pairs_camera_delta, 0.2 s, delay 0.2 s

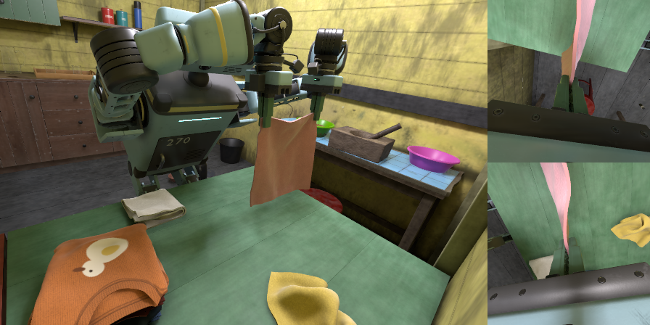R 53 -101 594, -3 93 38, 66 31 -69, 3. L 221 -143 736, -9 94 33, -65 -31 70, 3. Base. Camera 1203, 12 -91 -41

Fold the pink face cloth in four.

R: position x=-4 y=-6 z=+26 rotation rx=-0.9 ry=-0.2 rz=+1.0 grip=+2 | L: position x=-2 y=-7 z=+26 rotation rx=+0.5 ry=+0.7 rz=-1.0 grip=-3 | base forward=+0 left=+0 turn_left=+0.0
